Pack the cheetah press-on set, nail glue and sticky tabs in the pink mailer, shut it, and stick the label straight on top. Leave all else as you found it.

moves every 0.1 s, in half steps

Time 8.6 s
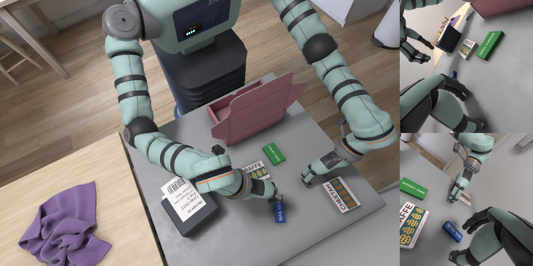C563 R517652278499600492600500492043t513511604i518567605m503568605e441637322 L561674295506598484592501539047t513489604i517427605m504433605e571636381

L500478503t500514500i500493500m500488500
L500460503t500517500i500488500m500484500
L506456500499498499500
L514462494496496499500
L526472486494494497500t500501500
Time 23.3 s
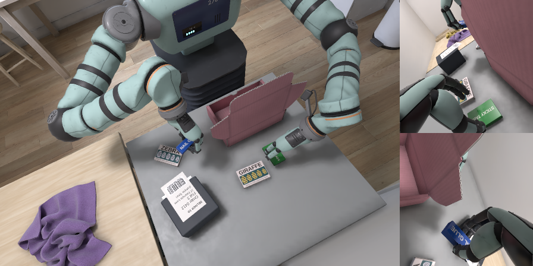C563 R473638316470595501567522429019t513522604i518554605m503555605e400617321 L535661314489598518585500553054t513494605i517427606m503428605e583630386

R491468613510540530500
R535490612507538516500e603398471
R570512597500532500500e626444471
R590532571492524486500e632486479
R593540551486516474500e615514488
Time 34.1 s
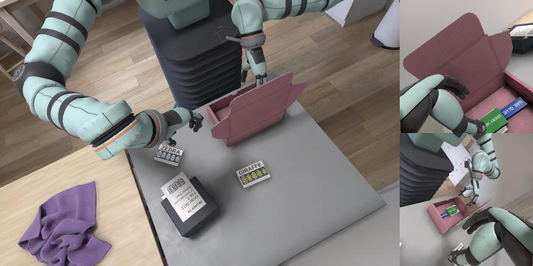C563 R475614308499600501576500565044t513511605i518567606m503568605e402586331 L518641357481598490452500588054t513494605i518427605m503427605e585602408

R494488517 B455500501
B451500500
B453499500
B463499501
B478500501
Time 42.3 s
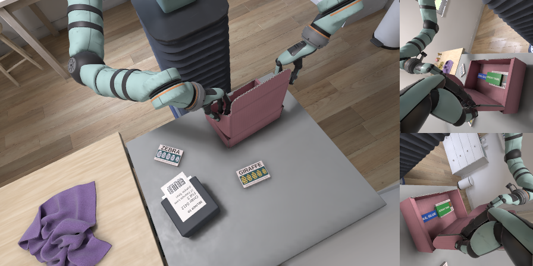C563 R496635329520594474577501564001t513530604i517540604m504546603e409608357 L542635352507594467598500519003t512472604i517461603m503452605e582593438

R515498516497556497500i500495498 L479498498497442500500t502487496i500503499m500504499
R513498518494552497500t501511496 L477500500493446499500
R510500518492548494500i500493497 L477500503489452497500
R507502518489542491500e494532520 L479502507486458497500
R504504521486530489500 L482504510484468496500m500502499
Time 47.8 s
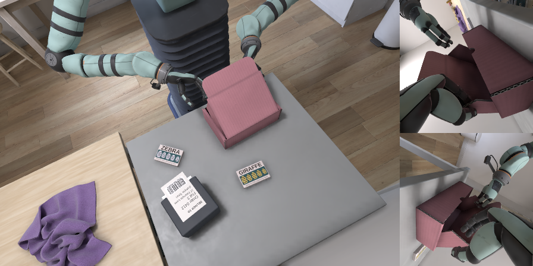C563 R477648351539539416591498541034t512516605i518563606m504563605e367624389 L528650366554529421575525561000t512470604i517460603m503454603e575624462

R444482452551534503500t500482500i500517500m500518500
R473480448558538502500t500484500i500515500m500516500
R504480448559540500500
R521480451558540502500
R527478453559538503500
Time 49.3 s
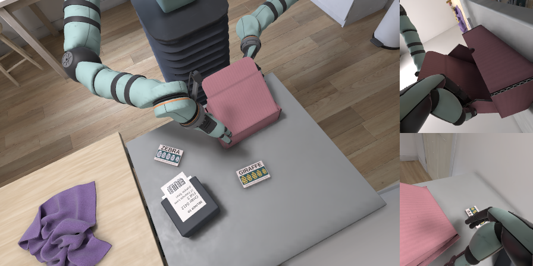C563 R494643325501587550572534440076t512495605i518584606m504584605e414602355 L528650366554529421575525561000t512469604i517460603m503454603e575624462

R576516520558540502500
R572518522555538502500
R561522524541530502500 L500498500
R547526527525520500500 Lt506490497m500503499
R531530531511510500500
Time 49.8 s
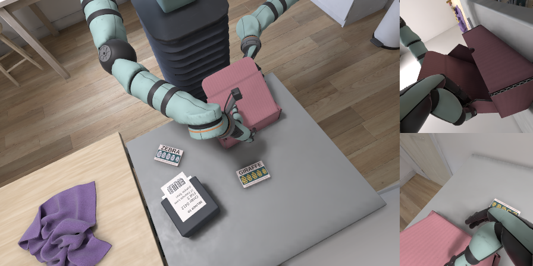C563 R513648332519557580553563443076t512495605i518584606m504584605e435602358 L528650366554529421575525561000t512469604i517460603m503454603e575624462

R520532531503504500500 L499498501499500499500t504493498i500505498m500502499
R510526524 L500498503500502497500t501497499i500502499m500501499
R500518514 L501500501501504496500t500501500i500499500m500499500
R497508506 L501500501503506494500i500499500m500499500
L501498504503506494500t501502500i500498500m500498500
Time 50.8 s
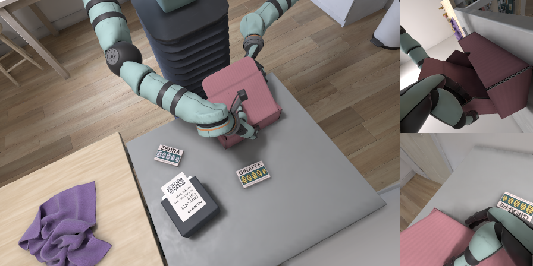C563 R516655337520556580552564443077t513494604i518584606m504584605e436606360 L528651367550528418582515555017t512476604i517447605m503446604e579619461

L494496525510514482500t501501501m500498501e524466493
L490492532509514483500e523466494
Rt498503500 L484490538509510489500e517476503
L479486544511504497500e507488507
L471482545516496507500e500498506
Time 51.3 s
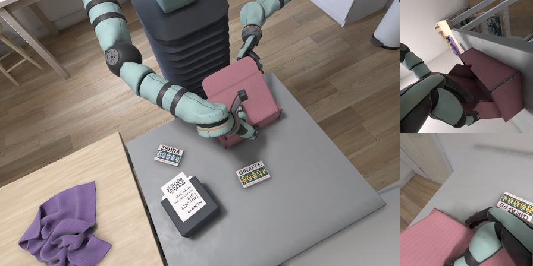C563 R516655337520556580552564443076t513495604i518584606m504584605e436606360 L525649376545530416588500548020t513477605i518445605m503445605e584613462

L467480541524482524500e490516499
L464478532532470538500e477532491
Rt498502501 L463478525537464545500e466542483
L465474521539462548500
L465472515539464548500
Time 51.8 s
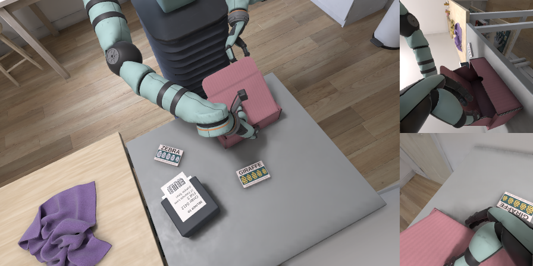C563 R516655337520556580552564443076t513495605i518584606m504584605e436606360 L516645385547568444570511571020t513477605i518445605m503445605e577621459

L465470507538464547500
L467468498539464545500e442538453
L469466494541462547500e442526447
L470466493538462547500e445518447
L470466493537464545500e455506449
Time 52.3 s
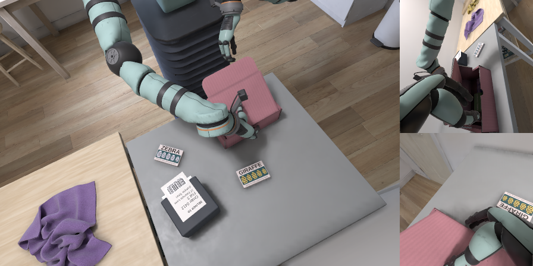C563 R516654337520556580552564443076t513495605i518584606m504584605e436606360 L506638385520597487536505593020t513477605i518445605m503445605e561631447

L470468493538464547500e469492452
Rt497502500 L470468493539464548500e482482456
Rt497501500 L475472491537466545500e493480465
L479476490534468540500e497482475
L483484483528474534500
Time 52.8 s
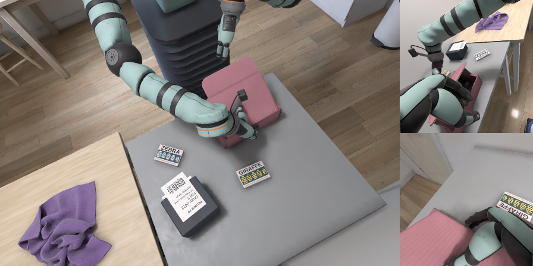C563 R516655337520556580552564443076t513495605i518584606m504584605e436606360 L498630383476595521507480598020t513477605i518445605m503445605e557627436

L489490477521480527500
L496496484511488514500
L499498496503496506500
hold
Rt498501499
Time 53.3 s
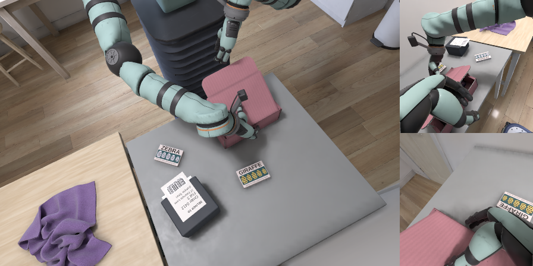C563 R516655337520556580552564443076t512495605i518584606m504584605e436606360 L496629380461588527501471596020t513477605i518445605m503445605e556626435

L499498501
R497498503500498500500 L499504496499498499500
R494498503t499501500 L499510490499496499500
L499514493497498497500
L499514499494500497500
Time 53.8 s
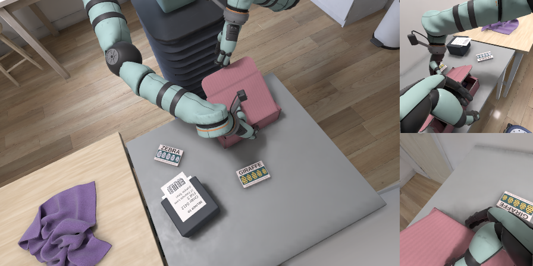C563 R515655337519556581552564443076t513495604i518584606m504584605e436606360 L496632378462589526499472596019t513477605i518445605m503445605e554627436

R497496503 L497518503489500494500
Rt499501501 L497526506482500490500e477536531
L497532508476500487500m500497501e473542541
Rt501500501 L497536508475500486500e477542548
Rt501499500m499497501 L499540504475500486500m500495501e487534549
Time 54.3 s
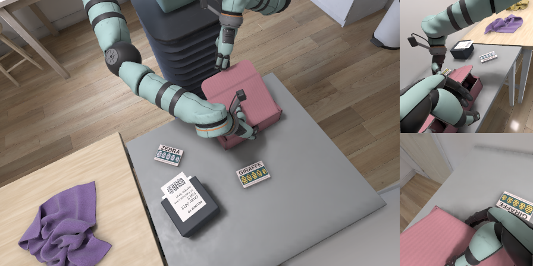C563 R515654337519556580552563443077t512496605i518584605m504587605e436606360 L496639379470595509497489599018t513477605i518445605m504447605e549637445

Rm499496501 L499542501476498487500
Ri500498500m499494501 L503542497477500489500m499493501
Rm498492501 L507544493480500489500
Ri499495501m498489502 L511542486484500490500m499490502
R499502507501498501500i499493502m498486503 L514540480490498493500m498489502
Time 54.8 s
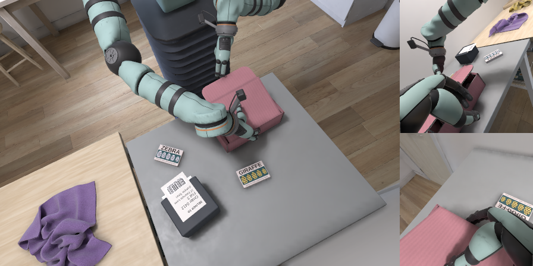C563 R515654336520557580552562442081t512495605i519590603m505593603e436606360 L496650378481598489498511599016t513477605i518445605m505451603e550641456

Ri499490503m497483503 L517538475493498496500m498486503
Ri499490502m498482502 L517530472m498487503
Rt499503501i499494501m499493501 L514520475m498490502
Rt499510502i500496501m500498501 L513510479500498500500
Rm501501500 L509504489
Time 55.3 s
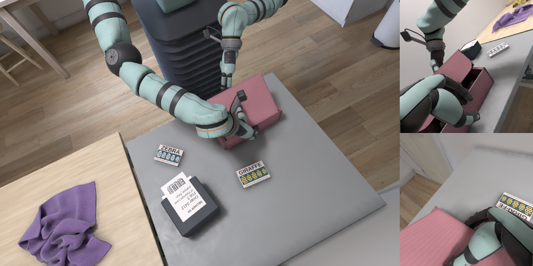C563 R515654337519556580553563443078t515492604i517581606m503585606e436606360 L500658371484598485497514599022t513477605i518445605m503440606e552641456

Rt498510502m501500500 Lm499497500
Lm500499500
R500500506 Lm500500499
R500500506499500499500 L501496499501500501500m500501500
R499502504487498496500 L500500497510502504500m500501500
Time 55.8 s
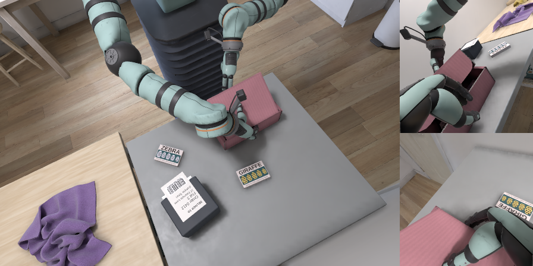C563 R515654337519557580553562442074t515497605i518581606m504586605e436606360 L500658371483598487497513599021t513477605i518445605m503441606e552640456

R496504504477498494500 L500504497518502510500m500501500
R494504506475498494500 L499504499524502513500
R496506507476498493500 L499500501525500514500m501500500
R497506508477498491500 L499496504523500511500
R496508510480498491500 L497494506518500510500
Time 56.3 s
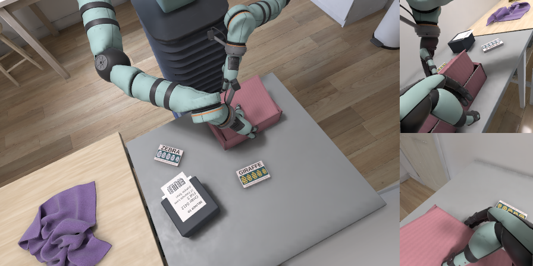C563 R515656337522571566557545432073t516497605i518580606m504585606e427610360 L499660372472596507498492600019t513477605i518445605m504445605e552638451

R497506508480498491500 L497492506513500507500
R499508507479498490500 L496490507510500504500
R499508504479500490500 L493490516
R499508501479500490500 L489490523m499499500
R500506500480500489500 L486486528496500499500m499501500
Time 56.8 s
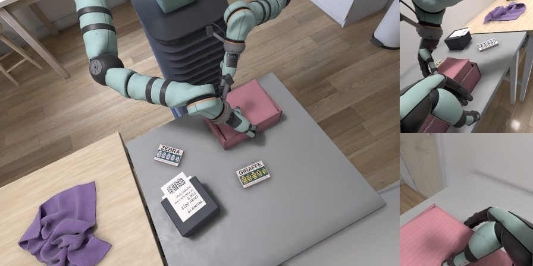C563 R515658337528580553561527426072t516497605i518579607m504585606e420614361 L497658376470595512498487599020t513477605i518445605m503443605e552638450

R500506500482500490500t497507501i500499500m500499500 L484478532494500497500m500501500
R499506501483500491500t497508501i500498500 L486472528
R500506503484500490500t497509501i500497500m500498500 L489468523499500499500
R500506503489500491500t497497499i500506499m500499500 L491464517
R500502503492500494500t496495499 L494466511
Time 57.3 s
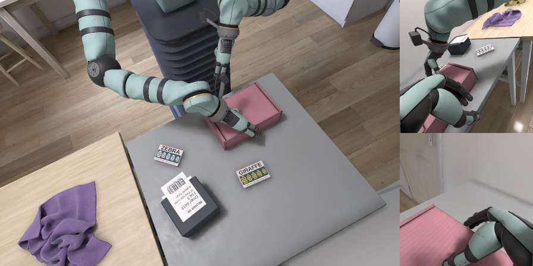C563 R515659337535584543563513423071t516498606i518580606m504583606e416618363 L494650382471595509498490599020t513477605i518445605m504444605e552639451

R500502503494500497500t496494498 L496478507
Rt495495498
R499500504
Rt494498499
R496494501t496503500i500498500m500498500 L503496500t500502500i500497501m500498500
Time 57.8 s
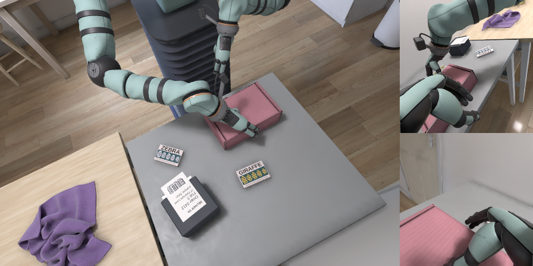C563 R515660337535584541563512423078t514493604i518583606m504583606e415618364 L494648383471595509498490599020t513477605i518445605m504444605e552638450

R487466496492500497500t498510501i500493500m500492500 L527494493499508501500t500508500i500492501m500492500
R472440486483500497500t500514501i500489500m500489500 L555492488496514501500t500513500i500487500m500487500
R441450469470500498500t501512500i500490499m500489499 L581488482496520501500t500517500i500484500m500484500
R415472454460502497500t501511500i500490500m500488500 L598486476494524503500t500518500i500482500m500483500
R403484447453504496500t500511500i500489500m500488500 L605484475493526501500t500516500i500485500m500485500
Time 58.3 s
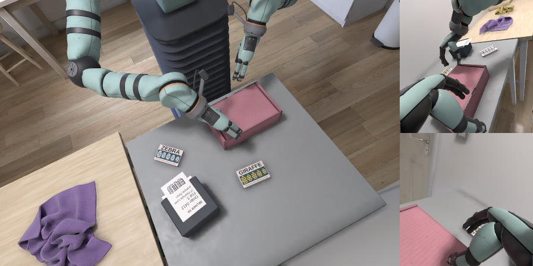C563 R500650328538591518562490422046t513509605i518569605m504568605e402616363 L513646378471595510515494599061t513497605i518423606m504424606e564632454

R400492447453504496500t500511500i500489500m500490500 L605484475493526501500t500510499i500491499
R400496447455506497500t500505500i500495500m500495500 L599484475494526503500e534472509
R403498447455510497500t500503500i500496500m500497500 L589486479494524503500
R403502447453512496500m500499500 L575488482496520501500
R403506447453512496500t500506499i500494499m500497499 L559490486496514501500
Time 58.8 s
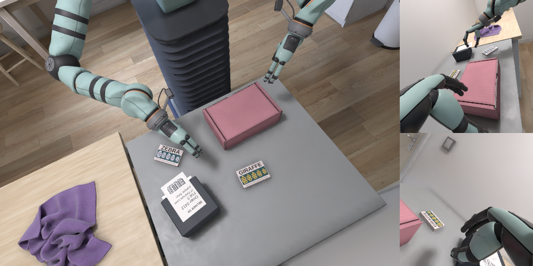C563 R473650311541588476554455429030t513517605i518559606m504560605e380619373 L538643372471595512536499593074t512504604i518417605m504417606e573624456

R408506450458514494500t500502500i500499500m500499500 L533494493497508500500
R418506454460514494500i500501500m499500500
R431506461467514496500m500501500
R446506471475512497500m500501500
R469504486
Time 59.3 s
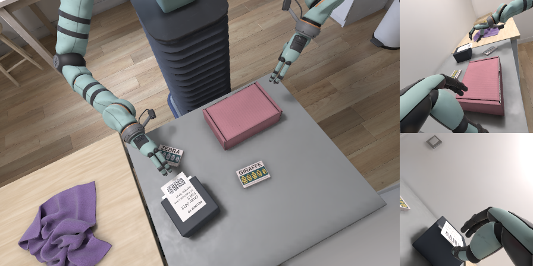C563 R454651299540574447545433441028t512519605i518559605m504559605e374629388 L540642371471595512538500592075t512504604i518417605m504417606e574623455

R490500496496502499500
hold
hold
R510512490500502500500 L500496503
R519524476
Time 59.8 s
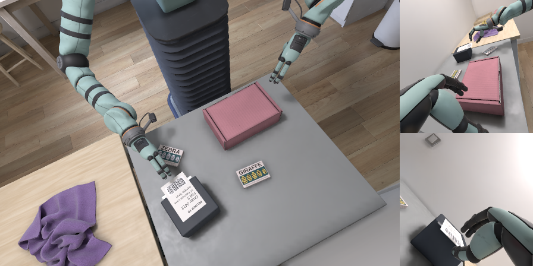C563 R456653297540574446544433441028t512519605i518559605m504560605e376630388 L540642371471595512538500592075t512504604i518417605m504417606e574623455

R523522472
R520514475t500504500i500497500m500498500
R517508480t500506500i500495500m500495500
R511502486t500506500i500495500
R506498494t500505500i500494500m500495500
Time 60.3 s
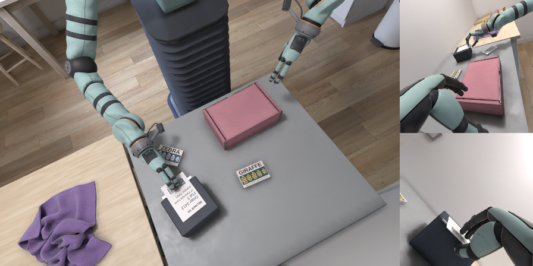C563 R460657291540574446544433441018t513524605i518555605m504555605e384631383 L540642371471595512538500592075t512504604i518417605m504417606e574623455

Rt500505500i500494500m500495500
Rt500505500i500494500m500495500
Rt500505500i500494500m500495500
Rt500505500i500497500m500495500
Rt500507500i500499500m500500499
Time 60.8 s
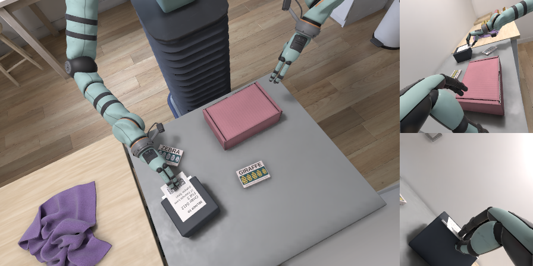C563 R460657291540574446544433441009t512528606i518549606m504550606e384631383 L540642371471595512538500592075t512504604i518417605m504417606e574623455

Rt501507498i500495498m500498499
Rt501509496i500493497m500497498
Ri499492497
Rt500506498m500497499
R500498500t500504499
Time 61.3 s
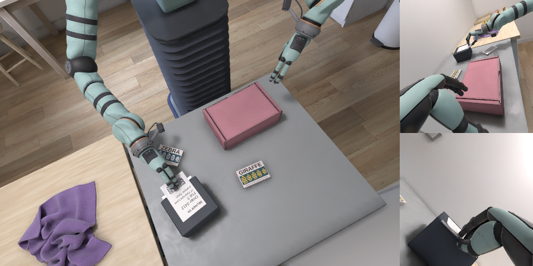C563 R461657291540574446544432441004t513532604i517548605m503550605e384631383 L540642371471595512538500592075t512504604i518417605m504417606e574623455

R500490500t500505499i500493498
R501478499t501506498i500492497m500497499
R503466497t501507497i500492497
R504456496t501507497m500498499
R507446493t501507497i499493497
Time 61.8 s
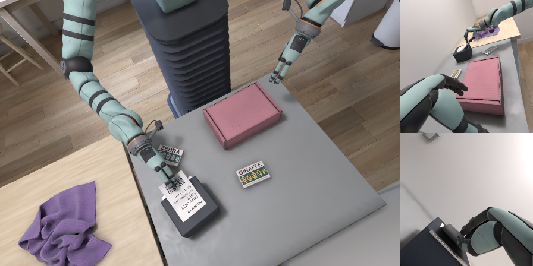C563 R462648289540574446544433441000t513536603i518544604m503547604e382627379 L540642371471595512538500592075t512504604i518417605m504417606e574623455

R509440489t500508497i499492497
R511434489m500498499
R509434492
R510440501499502501500m500497499
R515452518
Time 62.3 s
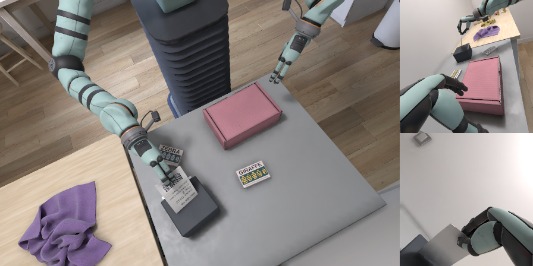C563 R464633288539574445544433441000t512536603i517543604m503546604e381621374 L540642371471595512538500592075t512504604i518417605m504417606e574623455

R534474545499502499500
R553494568497504497500
R560500578497506497500e548564540
R560502578496506499500e551560543
R560502578496506499500e556556546
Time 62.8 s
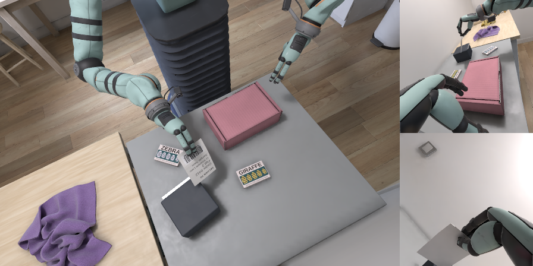C563 R479632306538572442540431440000t512535603i517543604m503546604e390633382 L540642371471595512538500592075t512504604i518417605m504417606e574623455

R560502578497506497500e562552548
R562502579497506497500e563546553
R562502579496506499500t501507498i500494498m500497498
R560502578496504499500
R559502577497504497500e559526554
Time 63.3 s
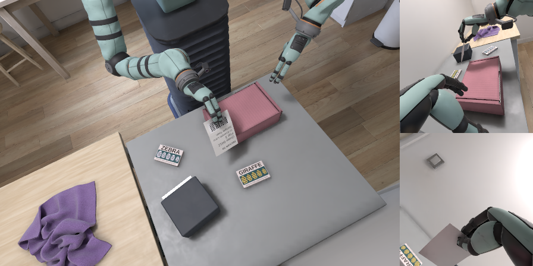C563 R495633327536569438536428440000t513535603i518544605m503546603e407646398 L540642371471595512538500592075t512504604i518417605m504417606e574623455

R558502575497506497500e545514531
R555502570497506497500i499493497m501496498e531502506
R545500560e523496492
R538500550499502499500e518494487
R532502544497502500500e521496490
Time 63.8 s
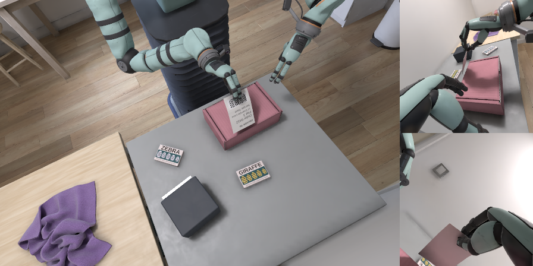C563 R509634345534567434532426441000t513535603i517543605m504545603e417647401 L540642371471595512538500592075t512504604i518417605m504417606e574623455

R528500540497502500500e524500504
R515498524e518500507
Re507500501
R499498501
hold
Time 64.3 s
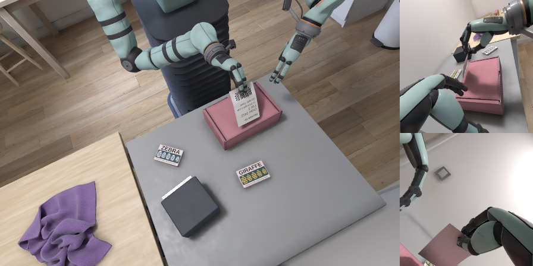C563 R512634348534567434531425441000t513535603i517543605m504545603e420647402 L541642371471595512538500592075t512504604i518417605m504417606e574623455

hold
hold
R496498501
hold
R497498500
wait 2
